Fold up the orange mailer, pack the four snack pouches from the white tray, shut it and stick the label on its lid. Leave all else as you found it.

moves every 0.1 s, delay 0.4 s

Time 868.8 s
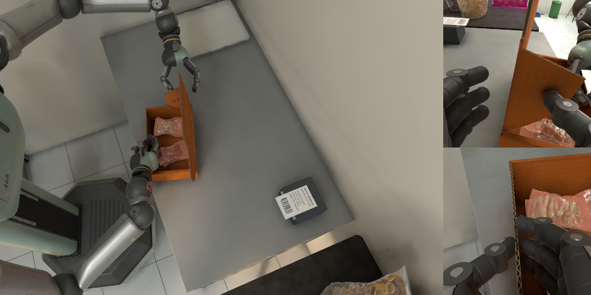C568 R433774368494550586600499507000t500493644i523507646m500507646r477506646e392747248 L466744403522532408403497476055t500536645i523463646m500464647r477463646e378699453

L503499490500498500500t500495500i500505500m500505500
L504499490500497500500t500501500i500505500m500505500r500505500
L503499492500496500500i500506500m500507500r500507500
L503499496500494500500i500509500m500510500r500510500
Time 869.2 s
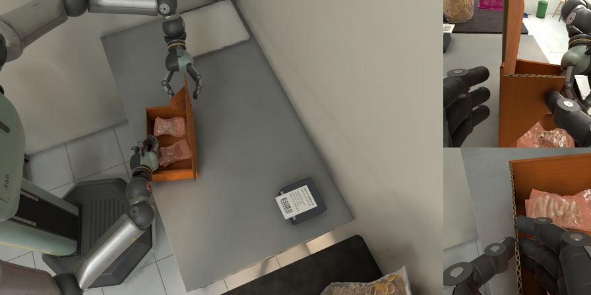C568 R433774368494550586600499507000t500493644i523507646m500507646r477506646e392747248 L468742396515531406401497484054t500537645i523465646m500465647r477465646e384696452

L502500499500493500500i500511500m500512500r500512500
L501500499500492500500i500504500m500505500r500505500
L501500499500491500500i500504500m500505500r500501500
L500500499500490499500i500504500m500500499r500498500
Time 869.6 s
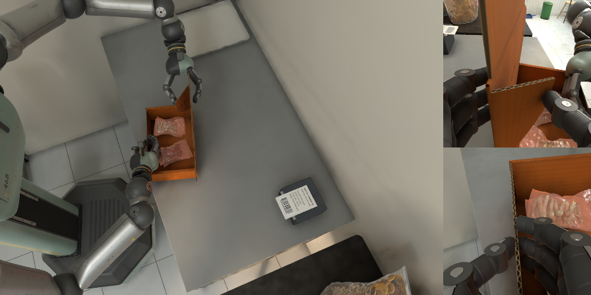C568 R433774368494550586600499507000t500493644i523507646m500507646r477506646e392747248 L469742393519531407402497479046t500536645i523471646m500472647r477471646e382698452

L499500499500493499500
Li500504500m500499500
L501500499i500505500
Lt500492499i500504499m500504499r500505499
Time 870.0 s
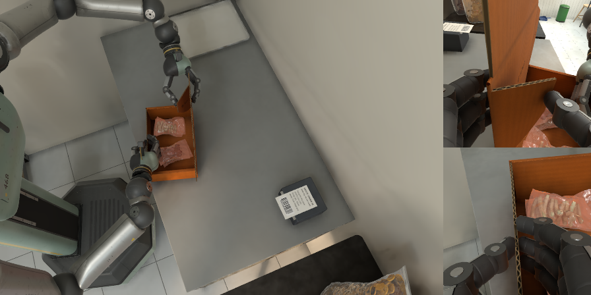C568 R433774368494550586600499507000t500493644i523507646m500507646r477506646e392747248 L470742393530531410406496467040t500537645i523478646m500479647r477477647e374700454

Lt500494499i500501499m500503499r500504499
Lt500493499i500501499
Lt500494499i500503499m500503499r500503499
Lt500494499i500504499m500504499r500504499
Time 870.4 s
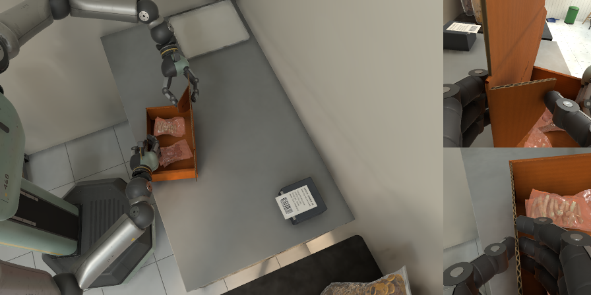C568 R433774368494550586600499507000t500493644i523507646m500507646r477506646e392747248 L470742393534531411407497463041t500537645i523482647m500479647r477476647e369701455

Lt500494499i500505499m500505499r500505499
Lt500493499i500505499r500505499
Lt500493499i500505499m500505499r500506499
L500500499t500492499i500505499m500505499r500506499
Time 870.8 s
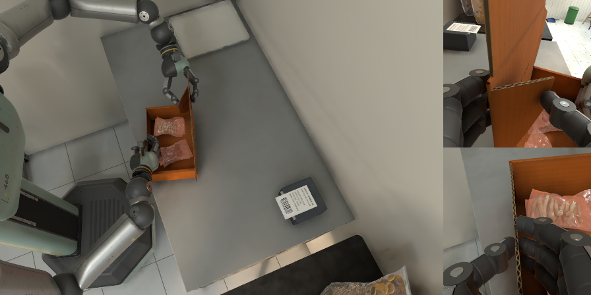C568 R433774368494550586600499507000t500493644i523507646m500507646r477506646e392747248 L470742393534531411407497463033t500532644i523483646m500481646r477479646e369701455

Lt500492499i500505499m500506499r500507499
Lt500492498i500505499m500506499r500507498
Lt500491498i500505499m500506499r500508498
Lt500491498i500505499m500506499r500508498
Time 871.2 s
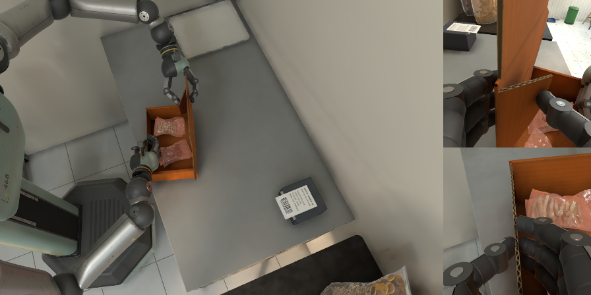C568 R433774368494550586600499507000t500493644i523507646m500507646r477506646e392747248 L470742393534531411407497463025t500528643i523487645m500485645r477482646e369701455

Lt500491498i500505499m500506499r500508498
Lt500491498i500505499m500506499r500509498
Lt500491498i500505499m500507499r500509498
Lt500491497i500505499m500507498r500510497
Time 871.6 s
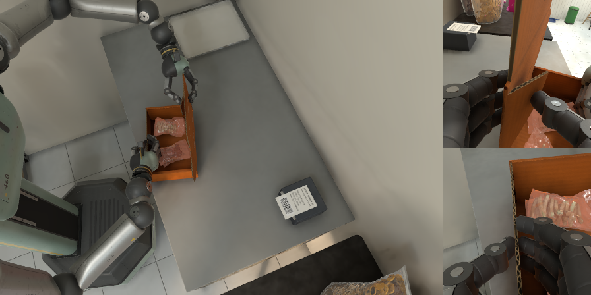C568 R433774368494550586600499507000t500493644i523507646m500507646r477506646e392747248 L470742393534531411407497463015t500522643i523492644m500489645r477487645e369701455

Lt500491497i500506499m500507498r500511497
Lt500490496i500506498m500508497r500511496
Lt500488496i500506498r500512496
Lt500487496i500506498m500508497
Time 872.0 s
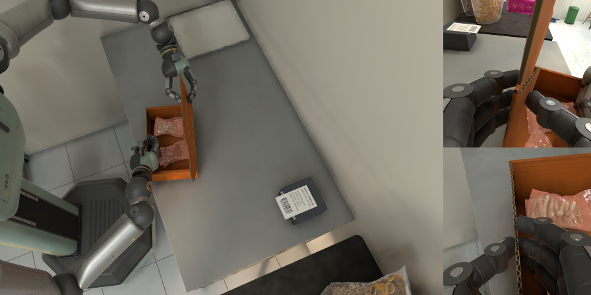C568 R433774368494550586600499507000t500493644i523507646m500507646r477506646e392747248 L470742393534531411407497463005t500517642i523497644m500494645r477491645e369701455

Lt500486495i500507497m500508497r500512495
Lt500485494m500509496r500513494
Lt500484493i500509496m500510496r500514494
hold
Lt500483493i500510496m500511496r500515494
Lt500482492i500510495m500511495
hold
Lt500480491i500511494m500511494r500516493
hold
Lt500479490i500512493m500512494r500516492
hold
Lt500477489i500513493m500513494r500517492
hold
Lt500476488i500514492m500513493r500518491
hold
Lt500475487i500515491m500514492r500519490
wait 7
Li500516490m500514493
hold
L499500499t500480491i500513492m500511495r500515493
L497498504t500492497i500505497m500504498r500506497
L495495511t500501500i500499500m500499500r500499500
L492493521
L491491529t500499500m500501500r500501500
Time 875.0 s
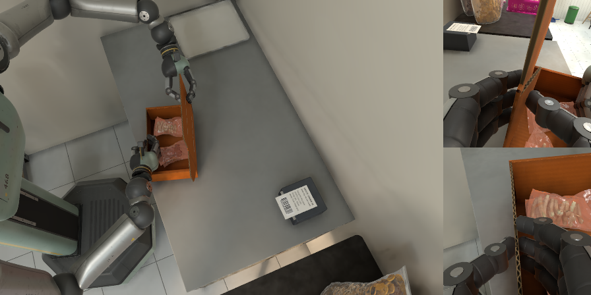C568 R433774368494550586600499507000t500493644i523507646m500507646r477506646e392747248 L470742393534531411407498463003t500516643i523500644m500496645r477492646e369701455

L489490530t500499500m500501500
L488489530t500501500i500499500m500500499r500501499
L487488532t500506500i500494500m500494499r500494499
L488487533t500511501i500485501m500486500r500486500
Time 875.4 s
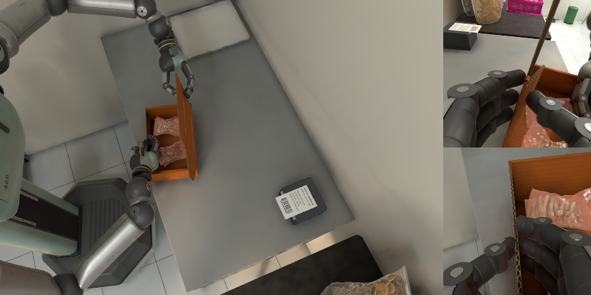C568 R433774368494550586600499507000t500493644i523506646m500507646r477507646e392747248 L467740399534531411407497463007t500518643i523499645m500494646r477489647e367699456

L492491522i500482501m500484501
L497497508t500507501i500484502m500487501
L499500500t500503501
Lt500501501
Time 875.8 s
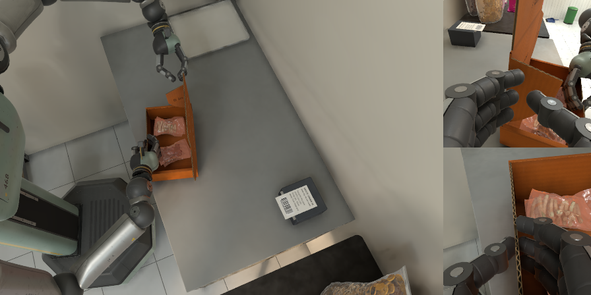C568 R433774368494550586600499507000t500493644i523507646m500507646r477507646e392747248 L462735413534531411407497463010t500520643i523496645m500493645r477489646e363692459

Lt500499500i500497500r500499500
Lt500498500
Lt500497500i500499500
hold
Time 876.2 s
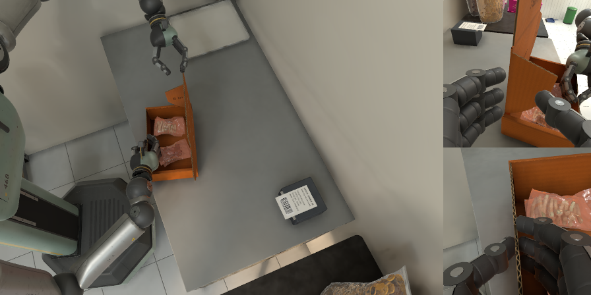C568 R433774368494550586600499507000t500493644i523507646m500507646r477507646e392747248 L460734417534531411407497463032t500528644i523479646m500478646r477478646e362688460

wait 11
R497511498t500529480i500484492m500483491r500482491
R497508498t500518488i500492495m500491495r500491495 L497501500t500499500i500501500r500501500
R497505498t500498498i500506499m500506499r500505499 L482510502501500500500t500497499m500501500
R497499498501499500500t500498500i500502500m500502500r500502500 L466520505503501500500t500499500
R497481498t500493502i500506502m500506501r500506501 L457525506504501500500t500497499i500502500r500501500e471473507
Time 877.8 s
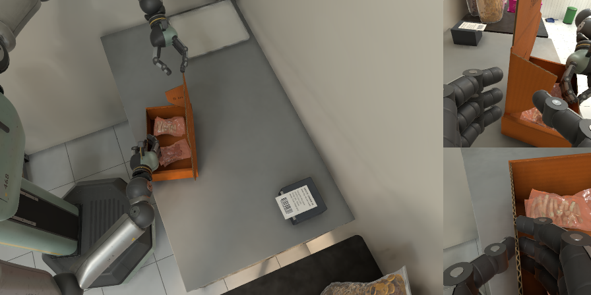C568 R433774368494550586600499507000t500493644i523507646m500507646r477507646e392747248 L460734417534531411407497463030t500525645i523477647m500478646r477477646e362688460

R499462496t500489502i500508502m500508501r500508501 L457524505504501499500t500493498i500504499m500503499r500504499e477459507
R502461484502502500500t500486501i500510500m500510500r500511500 L457523500504501500500t500500501i500500501m500500501r500500501
R506472470503504501500t500487500i500511500m500511500r500511500 L459521493505502501500i500499500r500499500
R508484459504504501500t500488500i500511500m500511500r500511500 L463517481507502501500
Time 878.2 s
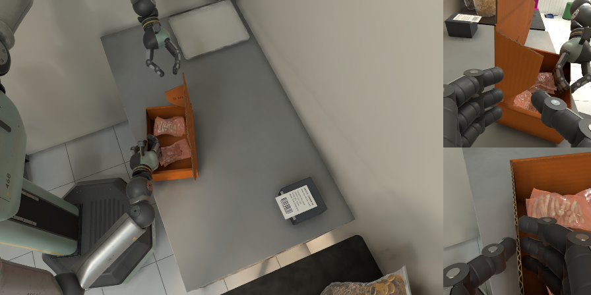C568 R432774368493551586600500508002t500491643i523510646m500510646r477510646e392747248 L451740419534533412407498464028t500524644i523478646m500478646r477478646e356686462

R511490452504505500500t500489500i500512500m500511500r500511500 L468513471508502501500t500500501i500501500m500501500r500501500
R511493450504505499500t500488500i500512500m500512500r500512500 L477511462507503502500t500497499i500502500m500502499r500502500
R511494449504505500500t500488500i500512500m500512500r500512500 L486510457506504502500t500499500i500501500m500502500r500501500
R511494450504506500500t500490500i500509500m500510500r500510500 L497509454504505501500i500501500m500501500r500501500
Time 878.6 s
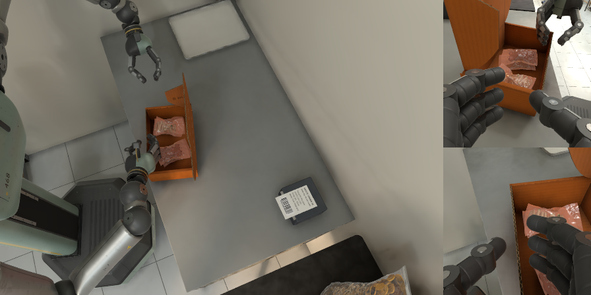C568 R434759359496548588600500504025t500478645i523520647m500520646r477521647e393746243 L434751418531540414406499466026t500522645i523479647m500478647r477479647e350666464

R511494451504506500500r500506500 L504508453502506500500
R512494453504505500500 L508507453501506500500e489571495
R515494456504505500500 L509506452500506500500e498573489
R522495466503504500500i500501500 L509506452500507500500e511562486
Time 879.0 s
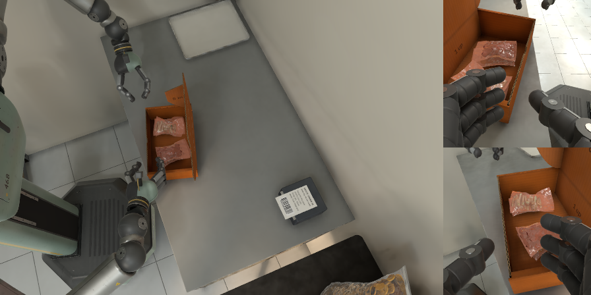C568 R440756338503543590600500497050t500466645i523534647m500533647r477534647e387743226 L426756401526549417405500470024t500521645i523480647m500480647r477480646e352658464

R531497475503503500500 L509509453501507501500
R540498488503502500500 L507515467501504501500
R547499496502501500500 L503522480500502500500
R549498501502500500500 L500527492
